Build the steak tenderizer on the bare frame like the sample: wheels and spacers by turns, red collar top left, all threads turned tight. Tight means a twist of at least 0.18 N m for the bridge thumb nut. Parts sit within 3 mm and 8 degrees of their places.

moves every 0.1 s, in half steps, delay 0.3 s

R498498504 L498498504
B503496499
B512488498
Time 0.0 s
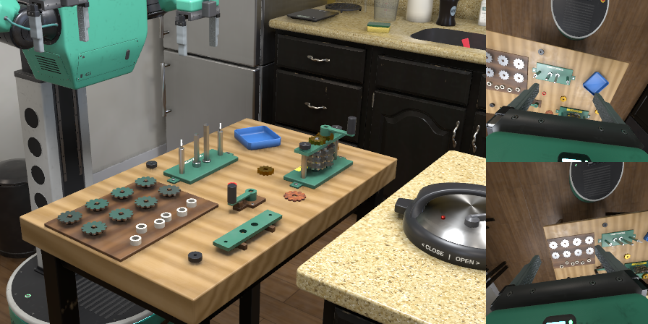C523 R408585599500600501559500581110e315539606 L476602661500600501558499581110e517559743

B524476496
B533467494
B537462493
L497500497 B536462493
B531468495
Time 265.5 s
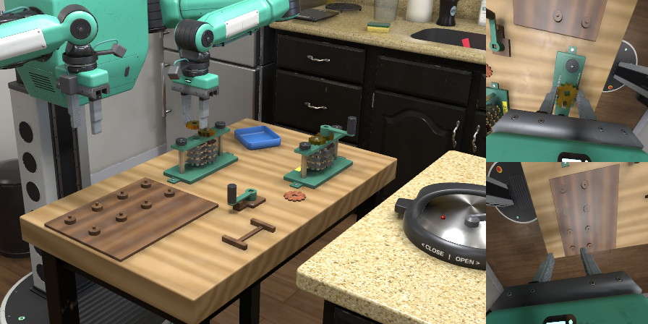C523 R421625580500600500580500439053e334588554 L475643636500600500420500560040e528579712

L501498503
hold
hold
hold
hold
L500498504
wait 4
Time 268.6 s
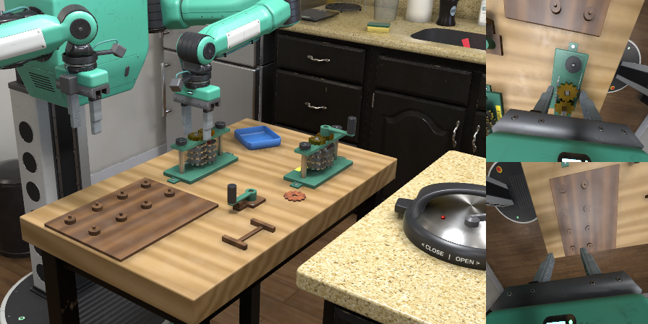C523 R421625580500600500580500439053e334588554 L476650638500600500421500561053e529583714

L500468500
L510460487
L523462471
L540474445
L555486426e484498465
L562498415e480506455
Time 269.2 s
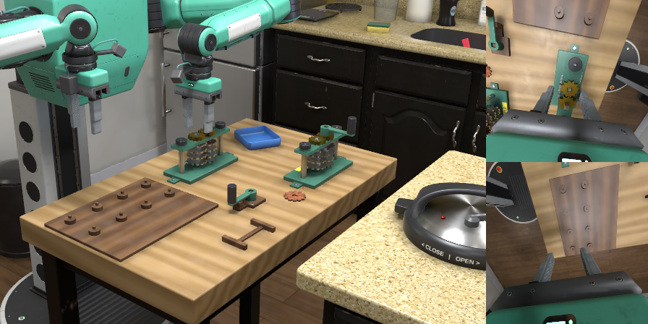C523 R421625580500600500580500439053e334588554 L478644636500600500421500561053e528581713

L563508412498500499484e476512449
L563518414
L564524414
L561534417
L558542420
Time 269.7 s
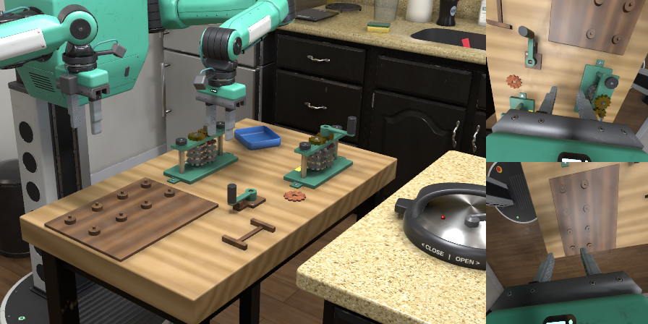C523 R421625580500600500580500439053e334588554 L493643615500600500421500561037e524581704

L545548439
L533548458
L517540479
L505526493
L499516502
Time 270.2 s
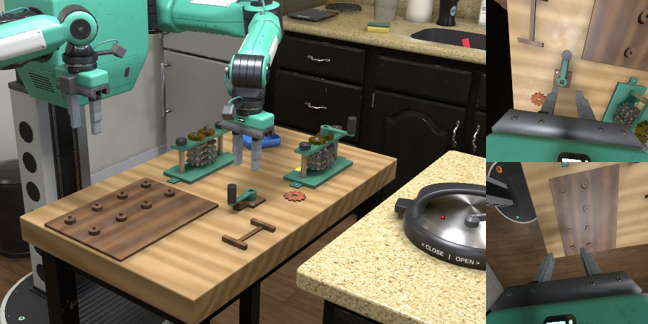C523 R421625580500600500580500439053e334589554 L507653595499600500421499561037e516589689

L499508502
L501502503
hold
hold
L498498504
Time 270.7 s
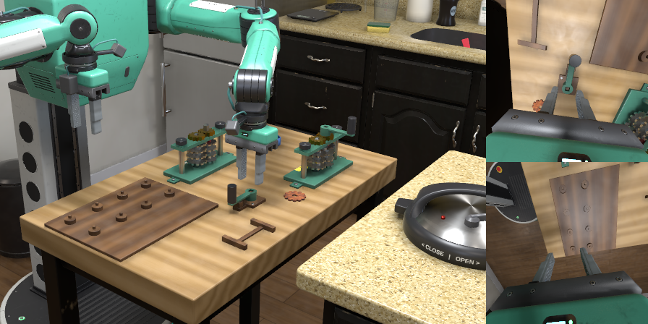C523 R421625580500600500580500439053e334589554 L509659593500600500421500561037e513593686

L498500504
L501508507
L502518510
L502524510
L503526508
L502530505
L500530504
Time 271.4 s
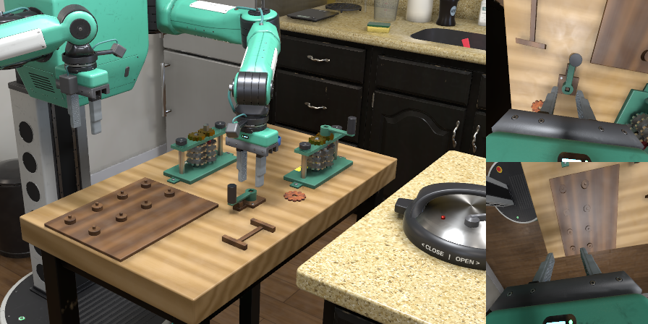C523 R421625580500600500580500439053e334589554 L509661594500600500421500561037e514594687

L498524504
L499516502
L499506502
hold
L498498504500500500478
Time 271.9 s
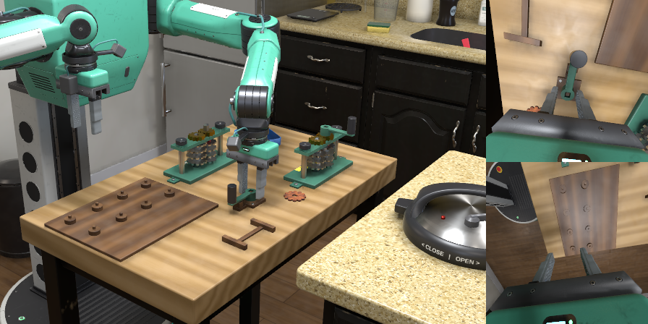C523 R421625580500600500580500439053e334589554 L509669595500600500421500561037e514598687

hold
hold
hold
hold
hold
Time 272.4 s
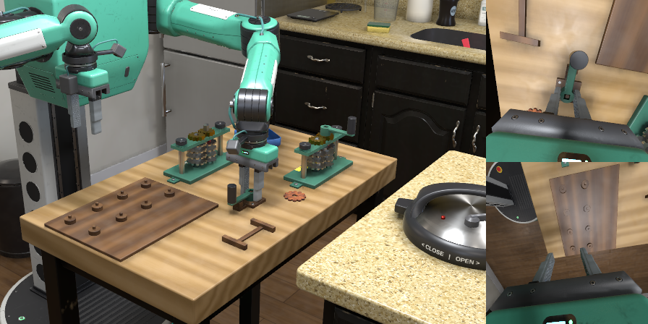C523 R421625580500600500580500439053e334589554 L509670595500600500421500561025e514599687

L501482503
L500464506500496500500
L494450515500488500500
L486448527500480500500
L480448537500470500500
L477452545499464502500
L476456546499462502500
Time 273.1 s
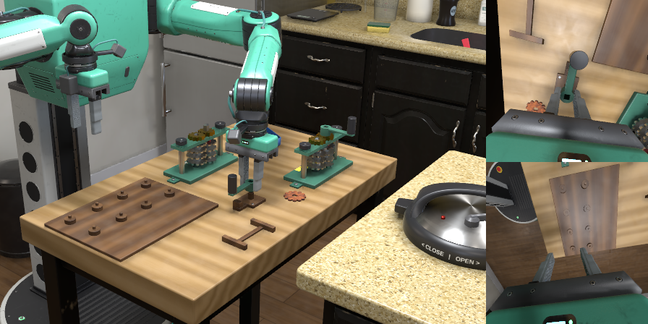C523 R421625580500600500580500439053e334589554 L509663596500600500417500556024e515596688

L476462546502462501500
L477466545502462501500
L475468544499462502500
L476468546499462502500
L476470546500462500500
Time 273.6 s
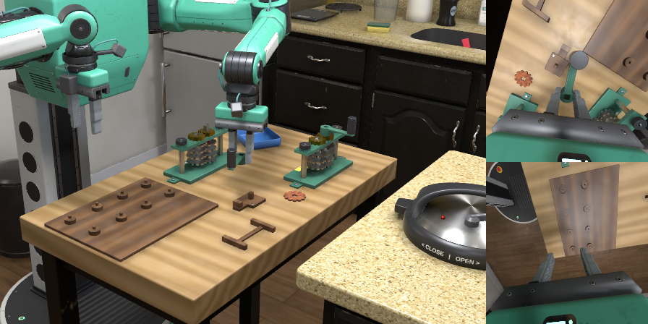C523 R421625580500600500580500439053e334589554 L503652607500600500404500526024e521588697

L476472546502462501500e511476526
L477472545502462501500e509472525
L476474546499462502500
L476476546500462500500
L476478546500462500500
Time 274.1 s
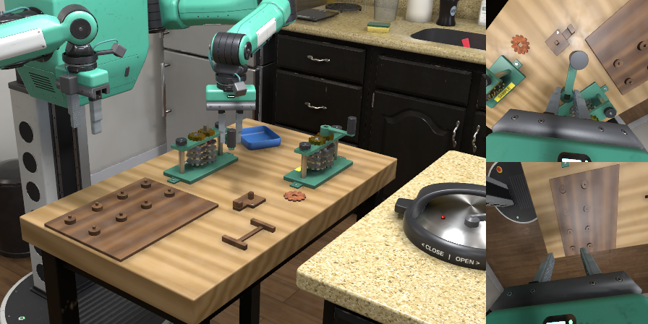C523 R421625580500600500580500439053e334589554 L496645618500600500400500492024e525581705

L477478545500462500500
L477480545499462502500
L476482546501462503500
L477484545502462501500
L477488545500462500500
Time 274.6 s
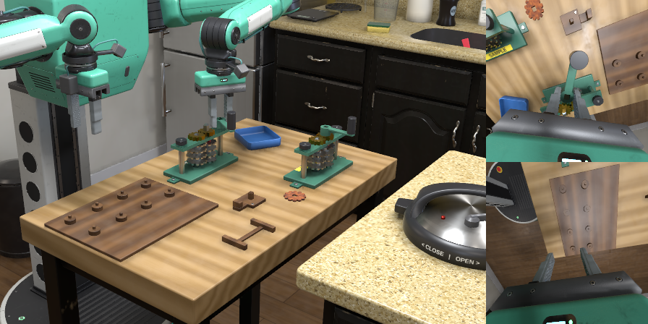C523 R421625580500600500580500439053e334588554 L490639630501600500409500458024e528575713

L476492546500462500500
L478496543500466500500
L481506535500472500500
L486514527499478502500
L493518517501488503500
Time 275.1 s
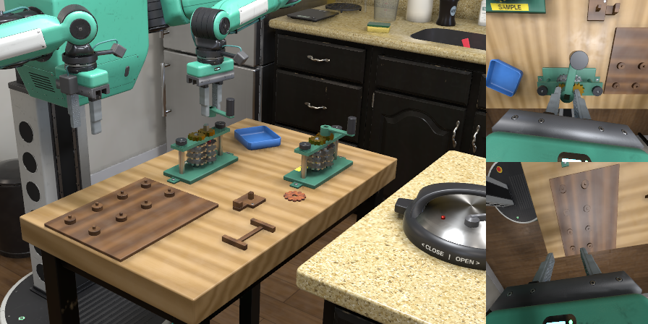C523 R421625580500600500580500439053e334588554 L484636641500600500429500429024e529572721

L497518507500496500500
L498514504
L499508502
L499502502500500500500
hold
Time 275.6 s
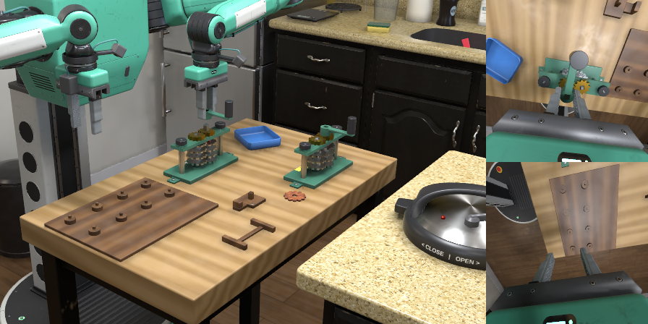C523 R421625580500600500580500439053e334588554 L482640645500600500439500420024e530572723

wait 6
L500502504499498497500
L500508504498498495500
L500512504
L500514504
L501516503e501504498
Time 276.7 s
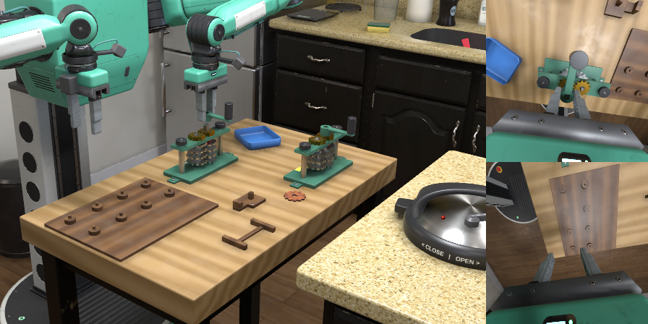C523 R421625580500600500580500439053e334588554 L482641645501600500440500420024e530573723

L499516502
L499514502
L498514504
hold
hold
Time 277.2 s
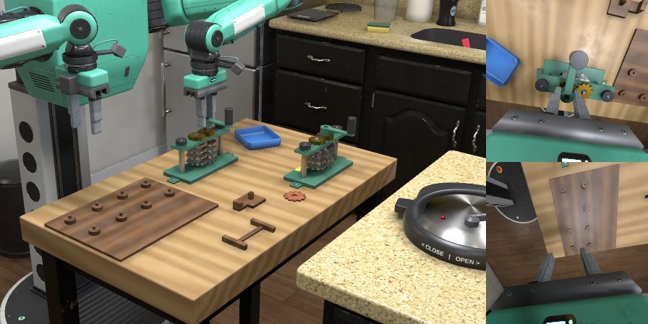C523 R421625580500600500580500439053e334588554 L482645645502600499440501420024e530574722

hold
L501498503498500499512
hold
L500498504500500500500
L498498504
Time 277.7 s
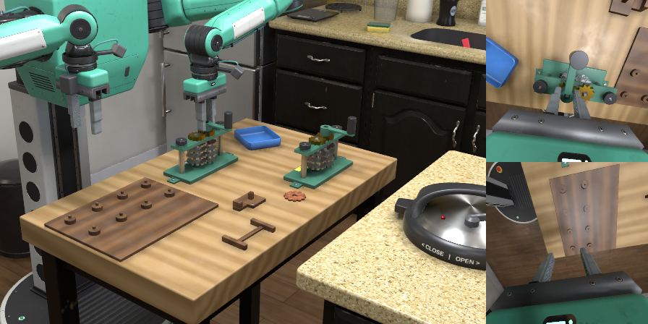C523 R421625580500600500580500439053e334588554 L482648645502600499440501420024e530575722

L499496502
L499482502
L500466504500500500540
L502448512500500500540
L503438523500500500540
L508424542500500500540
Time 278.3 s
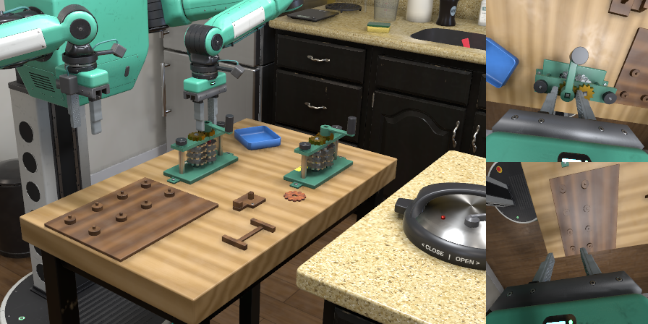C523 R421625580500600500580500439053e334588554 L482646645502600499440501420036e530574722

L511416561500500500533
L515414573
L517420579e501466585
L518430581e498472588
L516444581
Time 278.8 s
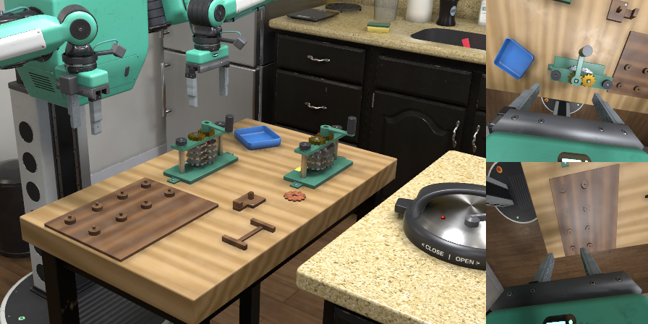C523 R421625580500600500580500439053e334588554 L483629653502600499440501420109e531566732

L512466564
L510482543
L503494523
hold
hold
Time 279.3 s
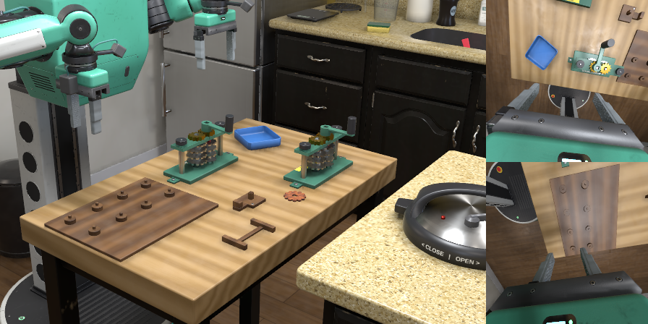C523 R421625580500600500580500439053e334589554 L487613672502600499440500420109e530560754

hold
L499500502
hold
hold
L499500502
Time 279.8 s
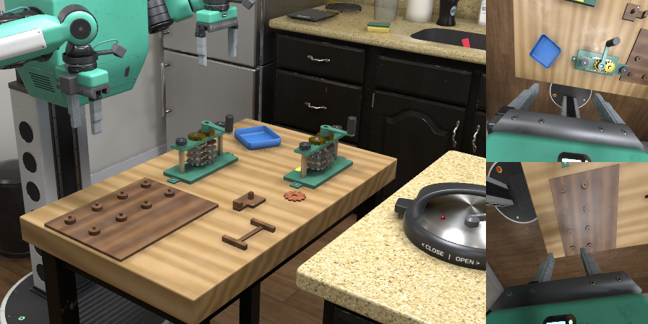C523 R421625580500600500580500439053e334589554 L488612675502600499440501420109e530561757

hold
hold
hold
hold
hold
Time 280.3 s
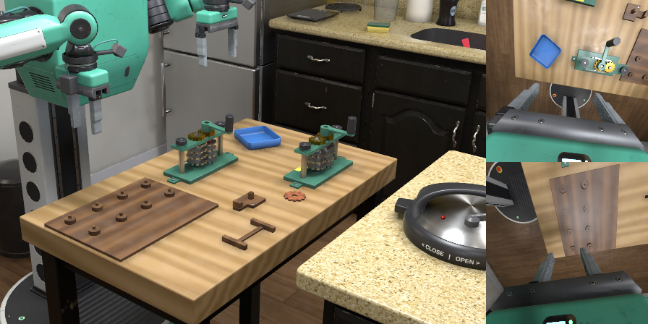C523 R421625580500600500580500439053e334589554 L488613675502600499440501420109e530561757

hold
hold
hold
hold
hold
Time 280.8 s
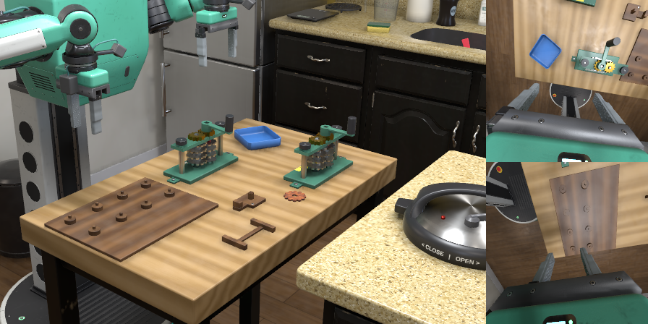C523 R421625580500600500580500439053e334589554 L488613675502600499440501420109e530561757

done
